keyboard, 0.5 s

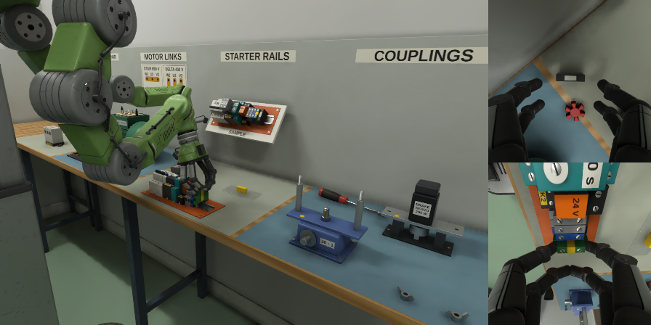R -120 371 893, 30 93 -20, 61 -3 79, 35, tips 18 -23 146, 18 29 148, -18 5 139, -18 -5 139. L -223 375 1368, 17 99 4, 23 0 -97, 81, tips 19 48 147, 18 -48 147, -18 -48 147, -18 48 147. Base. Camera 439, 0 30 95, 100 -1 0

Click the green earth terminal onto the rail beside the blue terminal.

R> a1 f10 i1 x15 L> x1
